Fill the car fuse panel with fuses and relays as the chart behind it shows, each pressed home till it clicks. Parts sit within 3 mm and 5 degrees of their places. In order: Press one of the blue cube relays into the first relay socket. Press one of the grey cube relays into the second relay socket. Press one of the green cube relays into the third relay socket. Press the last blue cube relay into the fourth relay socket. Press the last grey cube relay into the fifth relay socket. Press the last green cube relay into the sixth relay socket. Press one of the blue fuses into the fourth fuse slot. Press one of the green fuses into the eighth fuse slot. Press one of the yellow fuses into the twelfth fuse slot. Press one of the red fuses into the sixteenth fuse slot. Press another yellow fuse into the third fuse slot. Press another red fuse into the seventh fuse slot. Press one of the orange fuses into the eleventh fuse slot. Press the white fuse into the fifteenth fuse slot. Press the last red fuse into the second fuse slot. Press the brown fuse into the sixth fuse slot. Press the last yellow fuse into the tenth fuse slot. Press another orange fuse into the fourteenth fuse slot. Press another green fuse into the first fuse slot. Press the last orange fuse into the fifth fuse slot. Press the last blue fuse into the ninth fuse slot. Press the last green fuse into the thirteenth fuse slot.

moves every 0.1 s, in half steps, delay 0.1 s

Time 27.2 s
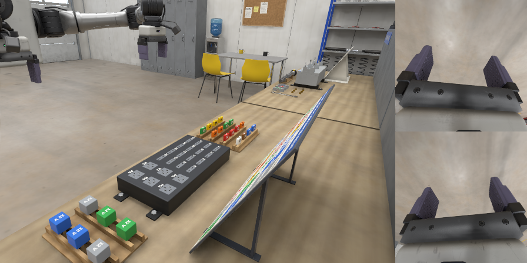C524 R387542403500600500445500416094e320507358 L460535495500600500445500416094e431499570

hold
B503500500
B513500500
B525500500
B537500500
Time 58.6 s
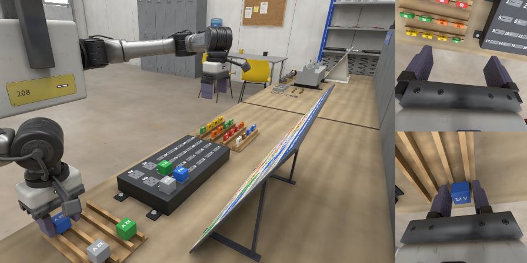C524 R436598344500600500446500416040e360548314 L518559457500600500445500416094e489524533

hold
hold
hold
hold
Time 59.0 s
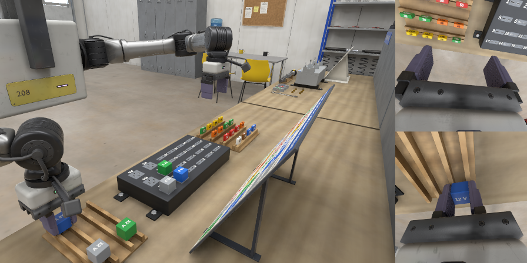C524 R436598344500600500446500416027e360548314 L518559457500600500445500416094e489524533

hold
R502478501
R505458503e506476499
R524448518e530472505
R546450536e554476513
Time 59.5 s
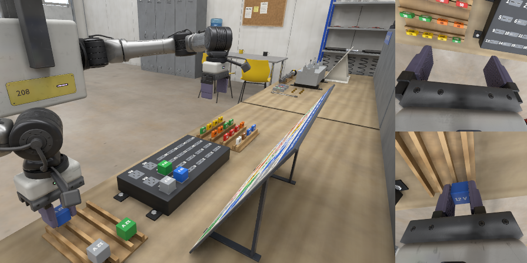C524 R438590345500600500446500416027e362544315 L518559457500600500445500416094e489524533

R564464552
R574476559
R577488561
R576494560
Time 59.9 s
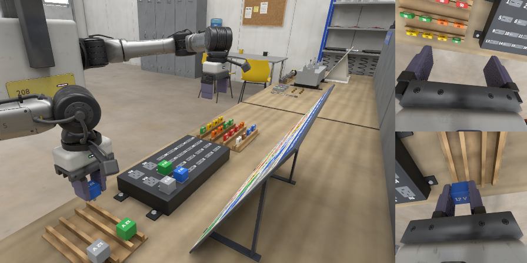C524 R453585357500600500446500416027e380542321 L518559457500600500445500416094e489524533

R576500560
R576500560
R572502558e574492554
R564506552
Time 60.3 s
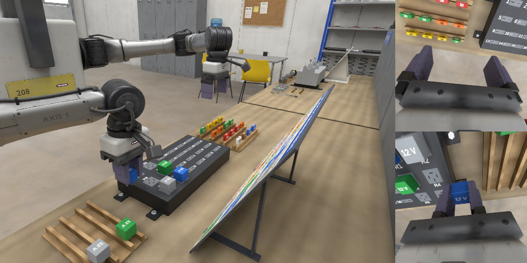C524 R469585371500600500446500416027e397542333 L518559457500600500445500416094e489524533

R546512536
R527518522
R511514509
hold
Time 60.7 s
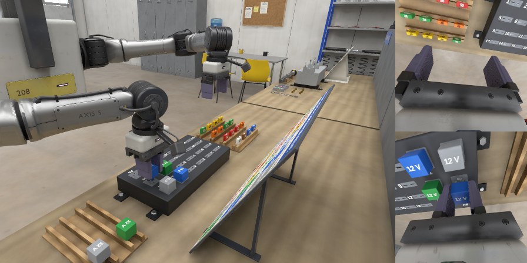C524 R476588376500600500446500416027e403543339 L518559457500600500445500416094e489524533

hold
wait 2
R498502499
R498506499
R500508500
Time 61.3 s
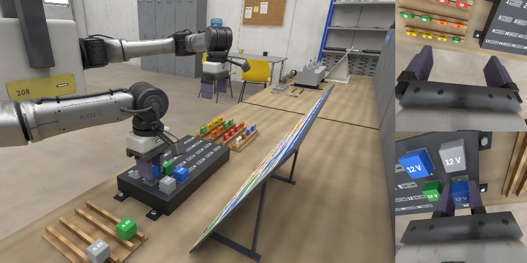C524 R476588376500600500446500416027e403543339 L518559457500600500445500416094e489524533

R500510500
R500512500
R500510500
hold
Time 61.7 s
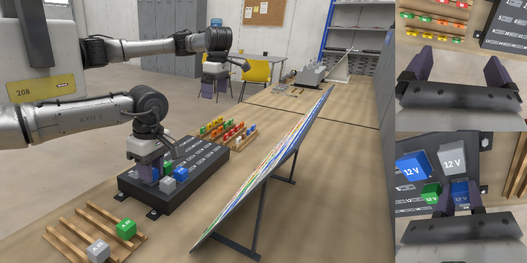C524 R476590376500600500446500416027e403544339 L518559457500600500445500416094e489524533

hold
R498516499
R498528499
R498534499
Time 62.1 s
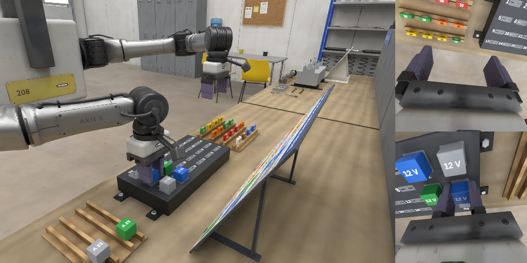C524 R476591376500600500446500416027e403545339 L518559457500600500445500416094e489524533

R498538499
R498532499
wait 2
R498518499
R498506499
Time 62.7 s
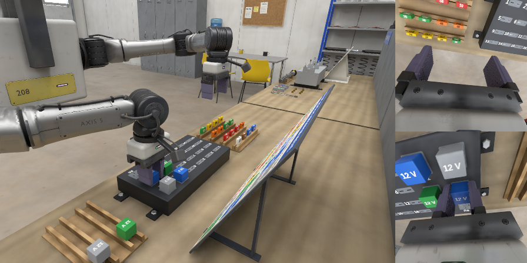C524 R476591376500600500446500416027e403546339 L518560457500600500445500416094e489524533

R498500499
R500496500
hold
hold
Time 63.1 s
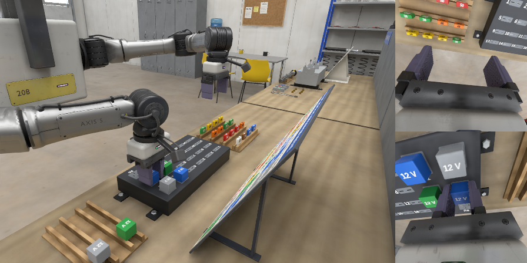C524 R476591376500600500446500416027e403546339 L518559457500600500445500416094e489524533

R500496500500500500513
hold
hold
hold
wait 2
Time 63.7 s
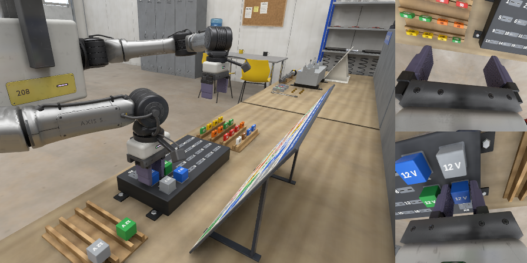C524 R476591376500600500446500416040e403545339 L518559457500600500445500416094e489524533

hold
hold
R499478497
R497452493
R492438469
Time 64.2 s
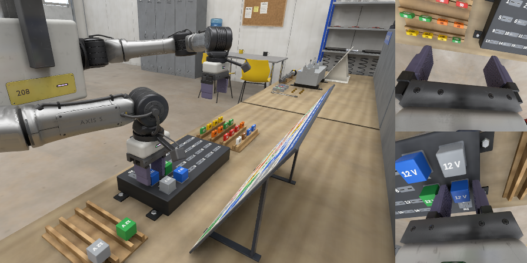C524 R476588376500600500446500416040e403543338 L518559457500600500445500416094e489524533

R481442441e473460468
R474458415
R468476401
R467490399
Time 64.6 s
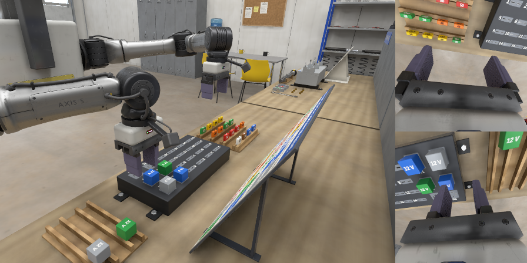C524 R472577362500600500446500416040e394537330 L518559457500600500445500416094e489525533

R467498399
R468508397
R469518400
R474538415e459508479
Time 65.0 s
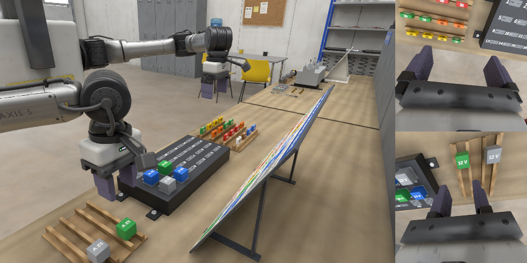C524 R464578337500600500446500416040e383538323 L518559457500600500445500416094e489525533

R478554434e469514485
R489554462e483522494
R496546488
R502524501
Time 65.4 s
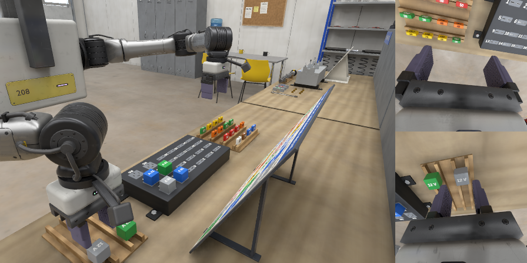C524 R461588327500600500446500416040e379542321 L518559457500600500445500416094e489524533

R502510501
hold
hold
R500512500
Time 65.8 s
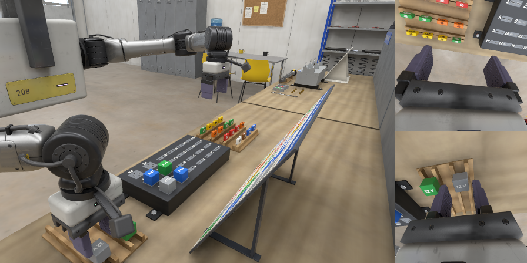C524 R461590327500600500446500416040e379543321 L518559457500600500445500416094e489524533

R500524500
R500536500
R500538500
R500526500
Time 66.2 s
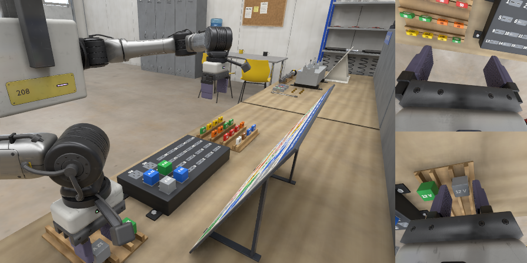C524 R461597327500600500446500416040e379546322 L518559457500600500445500416094e489524533

hold
hold
hold
R500500500500500500460
hold
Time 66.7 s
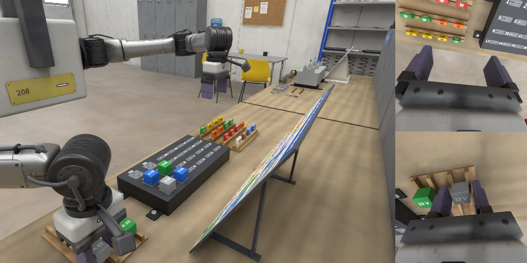C524 R461598327500600500446500416040e379547322 L518559457500600500445500416094e489524533

hold
hold
hold
hold
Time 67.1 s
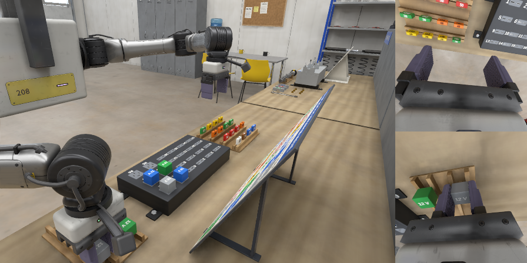C524 R461598327500600500446500416027e379547322 L518559457500600500445500416094e489524533

hold
hold
R500478500
R501454503
R501432513
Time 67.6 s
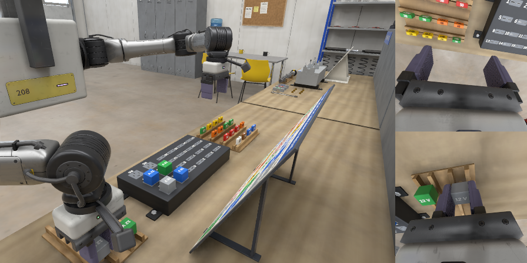C524 R461593327500600500446500416027e379545322 L518559457500600500445500416094e489524533

R505426529
R511440557e517470506
R516460583e527476513
R517478596
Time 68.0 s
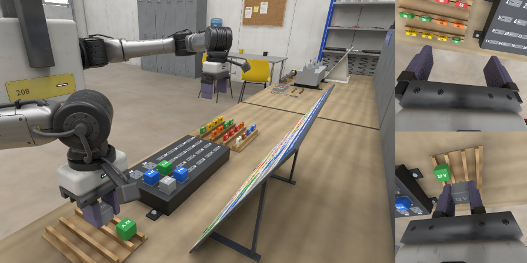C524 R463579342500600500446500416027e383539323 L518559457500600500445500416094e489524533

R516488598
R516494598
R518498599
R518500599
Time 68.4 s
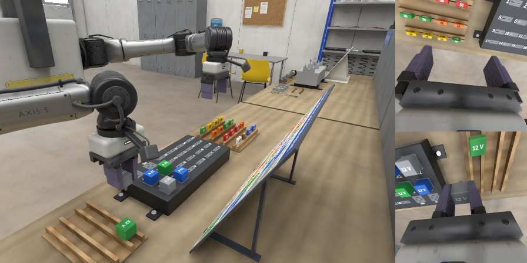C524 R466578360500600500446500416027e392539328 L518559457500600500445500416094e489524533

R518502599e546500536
R518506599e550498541
R517512596
R515522588
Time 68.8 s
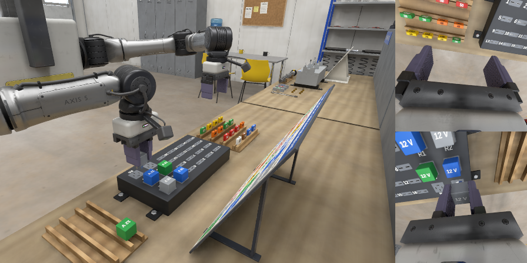C524 R470580382500600500446500416027e402540337 L518560457500600500445500416094e489524533

R513530577
R508534550
R506532525
R502520508
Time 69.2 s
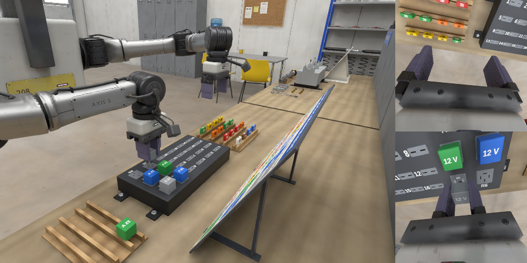C524 R472587394500600500446500416027e407544344 L518559457500600500445500416094e489524533

hold
hold
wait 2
R500502500
R500506500
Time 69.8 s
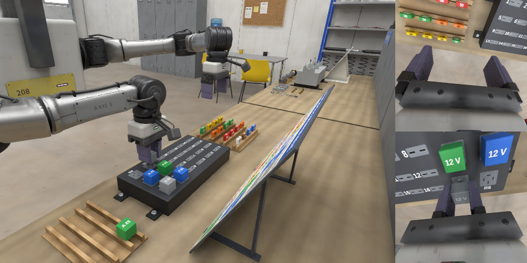C524 R472588394500600500446500416027e408544344 L518559457500600500445500416094e489524533

R500508500
R500510500
R500512500
R500510500
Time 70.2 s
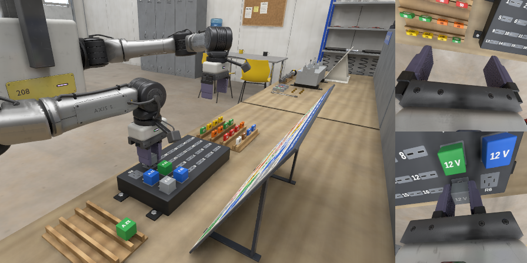C524 R472589394500600500446500416027e407545344 L518559457500600500445500416094e489524533

hold
hold
R498516499
R498528499
R498534499
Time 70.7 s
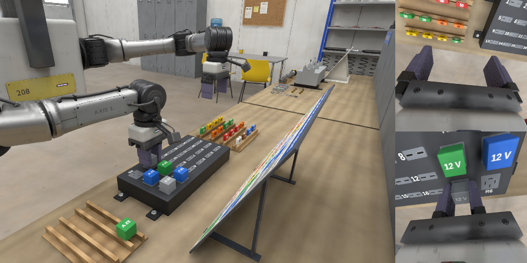C524 R472591394500600500446500416027e407546344 L518559457500600500445500416094e489524533

R498538499
R498532499
R499500502
hold
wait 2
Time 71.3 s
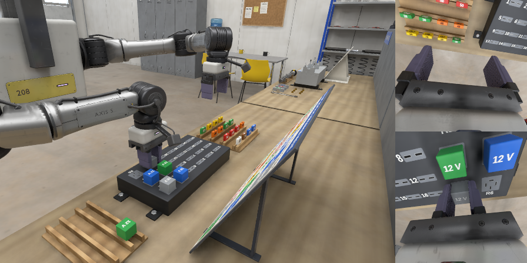C524 R472591394500600500446500416027e407547344 L518559457500600500445500416094e489524533

hold
hold
R499498502
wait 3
R499498502502500501513
hold
hold
R500498500500500500500
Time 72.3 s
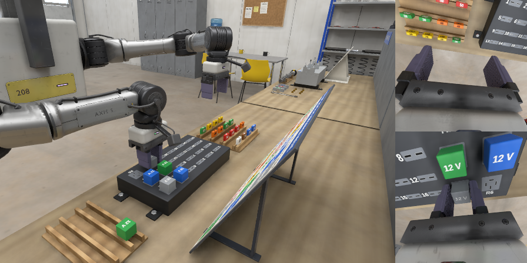C524 R472591394500600500446500416040e407547344 L518559457500600500445500416094e489524533

hold
hold
hold
hold
R498478499
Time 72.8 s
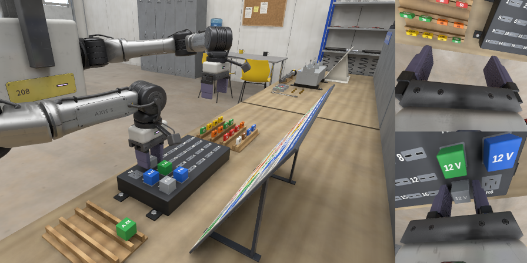C524 R472591394500600500446500416040e407547344 L518559457500600500445500416094e489524533

R498454492
R499442461
R497446430
R495460407
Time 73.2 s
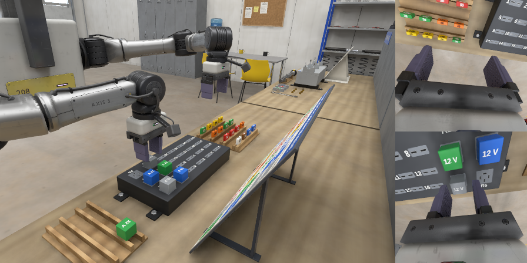C524 R472581389500600500446501416040e405541340 L518559458500600500445500416094e489524533

R493478396
R492492393e455490459
R492500393e459490464
R494508394e464494470
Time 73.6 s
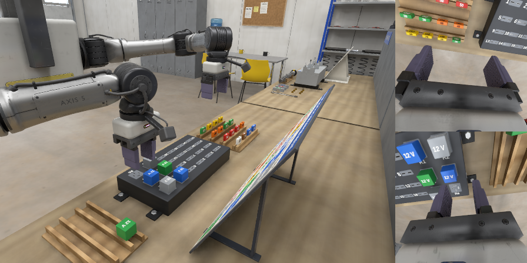C524 R470577363500600501446501416040e395538331 L518559457500600500445500416094e489524533

R495518395
R495532407
R494548423500498500500
R496552455
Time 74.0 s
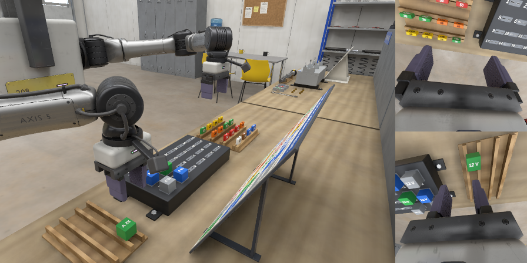C524 R470582345500600501446501416040e389541327 L518559457500600500445500416094e489524533

R498542485
R501526498
R502508501
hold
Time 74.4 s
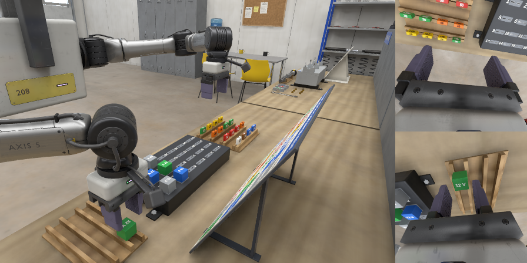C524 R469590341500600501447501415040e389544327 L518559457500600500445500416094e489524533

hold
R502512501
R502526501
R500536500
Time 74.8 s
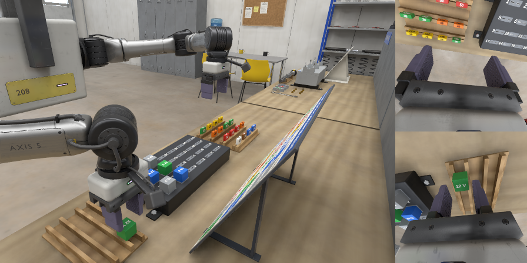C524 R470591341500600501447500415040e389546327 L518559457500600500445500416094e489524533

R500538500
R500526500
hold
hold
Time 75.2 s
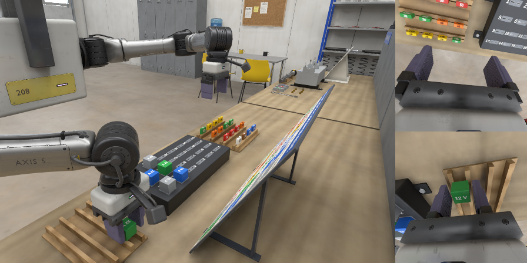C524 R469598341500600501447500415040e389548328 L518559457500600500445500416094e489524533

R500498500
R500498500500502500460
hold
hold
hold
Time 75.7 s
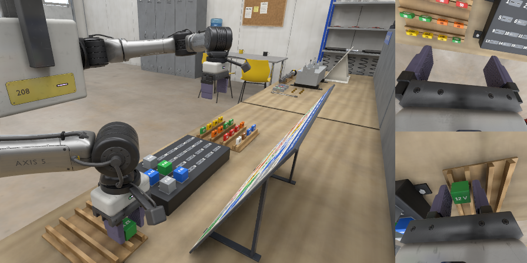C524 R469598341500600501446500416035e389548328 L518559457500600500445500416094e489524533

hold
hold
hold
hold
R500480500
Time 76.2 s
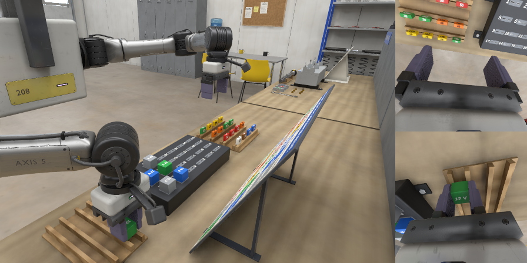C524 R470598341500600501446500416027e389548328 L518559457500600500445500416094e489524533

R499456502
R499434509e503462495
R498426522e507458497
R495436549e511468502
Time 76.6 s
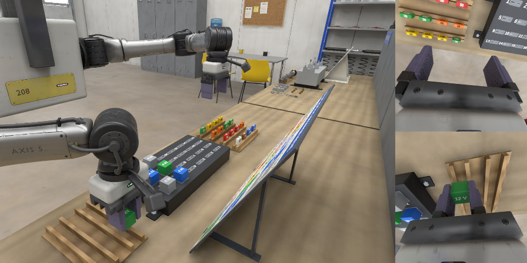C524 R469587342500600500446500416027e389542327 L518559457500600500445500416094e489524533

R493458578
R490478593
R490490598
R489500595
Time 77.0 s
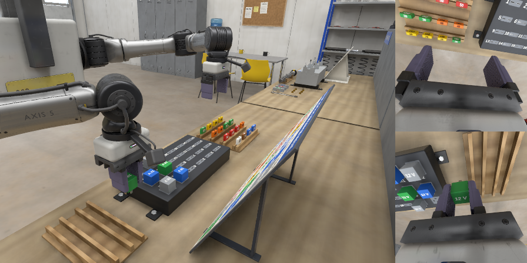C524 R467579359500600500446500416027e392540329 L518559457500600500445500416094e489524533

R490508593500500500500
R490522586
R492534576e525516523
R496538547e515514514
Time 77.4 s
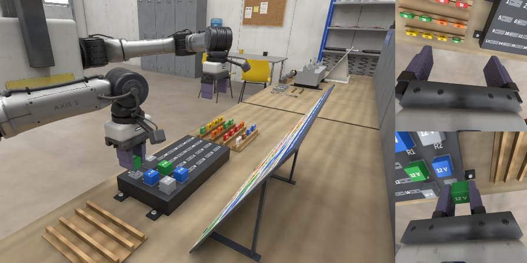C524 R465582379500600500446500416027e398543334 L518559457500600500445500416094e489524533

R499532521
R498518506
hold
hold
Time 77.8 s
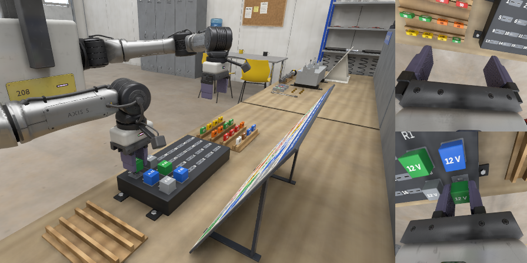C524 R465587384500600500446500416027e399545335 L518559457500600500445500416094e489524533

R501500498
hold
R500502500
R500504500
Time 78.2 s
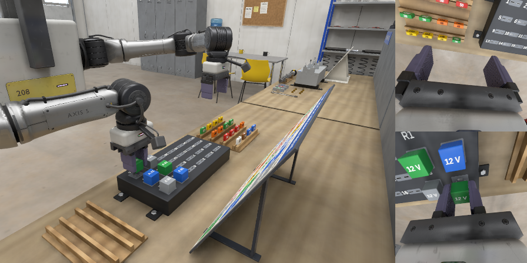C524 R465588383500600500446500416027e399545335 L518559457500600500445500416094e489524533

R500506500
R500508500
R500512500
R500514500
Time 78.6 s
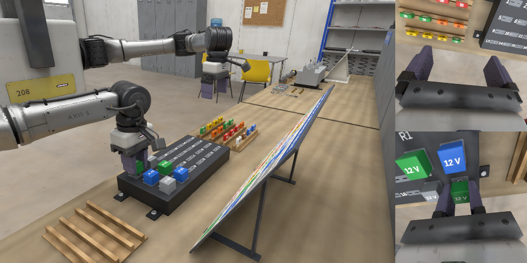C524 R465589383500600500446500416027e399546335 L518559457500600500445500416094e489524533

hold
hold
hold
R500518500
R500530500
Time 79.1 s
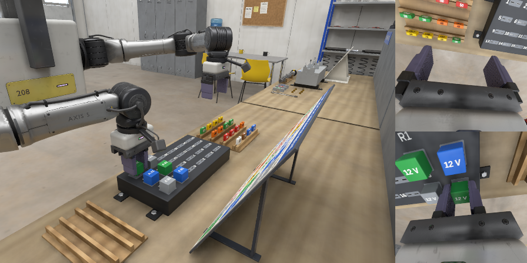C524 R465590383500600500446500416027e399546335 L518559457500600500445500416094e489524533

R498536499
R498540499
R498536499
hold
hold
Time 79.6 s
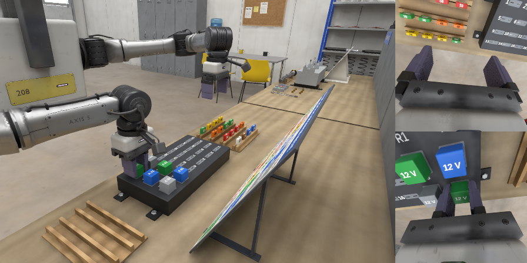C524 R465591383500600500446500416027e399547335 L518560457500600500445500416094e489524533

R498520499
R498506499
R500500500
R500498500
R500496500
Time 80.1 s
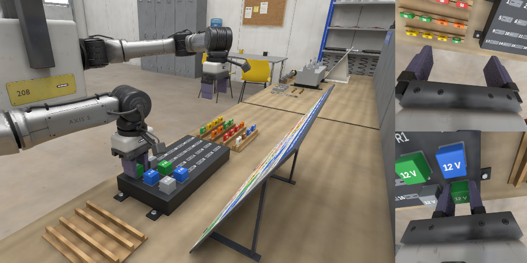C524 R465591383500600500446500416027e399547335 L518559457500600500445500416094e489524533

hold
hold
R500496500500502500513
hold
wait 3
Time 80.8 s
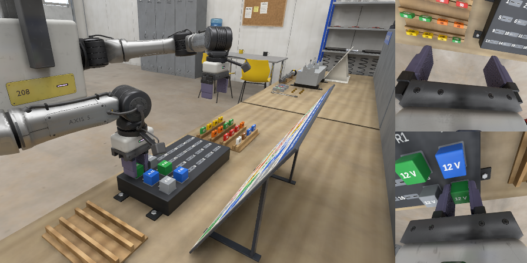C524 R465591383500600500445500416034e399547335 L518559457500600500445500416094e489524533

hold
hold
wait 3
R500476500 L506504502500508500460
R498450496 L512510503500518500460
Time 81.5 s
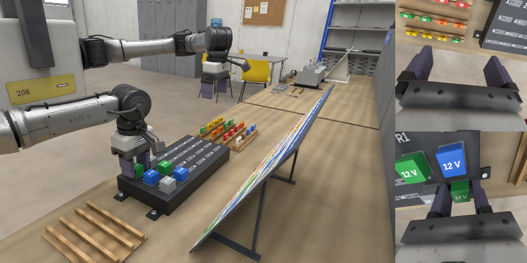C524 R465590383500600500445500416040e399546335 L518559457500600500445500417094e489524533

R494430480 L519514503500526500460
R487428456 L526516504500534500500
R477450428e459470464 L530520505500538500460
R470480405e439484454 L533522507500538500460
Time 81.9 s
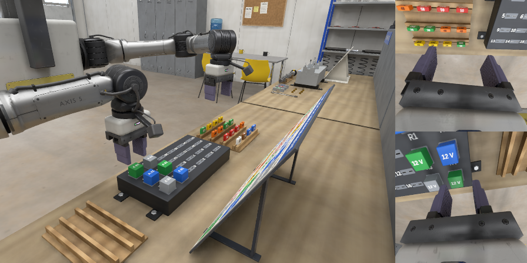C524 R463576377500600500445500416040e394539330 L523563458500600500428500431072e490526532

R467496396e435490454 L536524506500536500460
R467500396 L538528507500536500464e504512490
R467496399 L540526509500538500500
R470496405 L542524508499538497500
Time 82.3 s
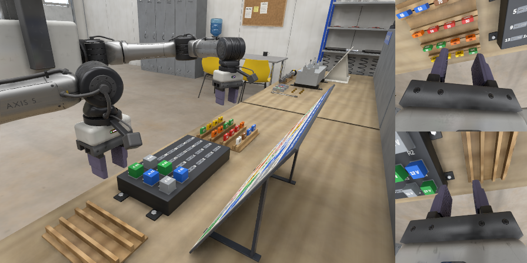C524 R455574352500600501445501416040e380536321 L532568460499600500410499457031e490528530

R475502427 L541530510501536498500
R483498452 L540526509500536500500
R492498476 L540524509500538500500
L542524508500538500500
